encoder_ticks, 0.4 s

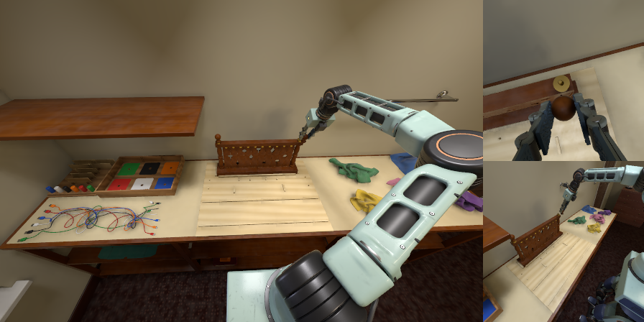R joints 65 65 80 82 110 -60 16, 668 -229 321, 42 0 -91, 0 -100 0, 31. Torso joints 454. Base. Camera 2 131 814, 71 -3 -71, -4 -100 0
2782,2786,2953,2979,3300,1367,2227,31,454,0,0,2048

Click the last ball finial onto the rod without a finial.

2766,2791,2948,2958,3297,1365,2223,20,454,0,0,2048
